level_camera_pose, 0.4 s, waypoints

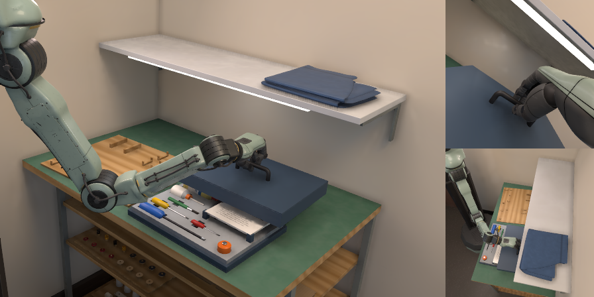R 139 660 1409, 33 83 45, 52 -56 65, 8, tips 19 41 149, 30 67 150, 9 68 150, -13 51 67. Base. Camera 1625, 3 40 92, 100 -6 0
R535665602533583545552444565008t500500500i500500500m500500500r500500500 B500500500

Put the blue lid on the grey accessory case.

R504665576533584543556446563000t503526491i498487495m499490495r500499501
